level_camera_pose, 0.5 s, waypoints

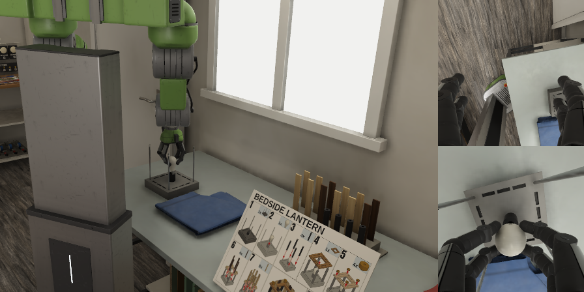R -177 700 1717, 0 100 0, 85 0 53, 24, tips 19 -21 145, 18 20 145, -18 18 145, -18 -19 146. L -573 487 1777, 1 100 0, 87 0 49, 126, tips 18 74 147, 18 -74 147, -18 -74 147, -18 74 147. Base. Camera 826, 1 34 94, 100 -4 0
R456675679500600500585500553024t500500500i500500500m500500500r500500500 L357622694501600500587500549126t500500500i500500500m500500500r500500500 B500500500

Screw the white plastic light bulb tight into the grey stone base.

R456675678500600500585500553009t499509497i503487495m503491497r503510497
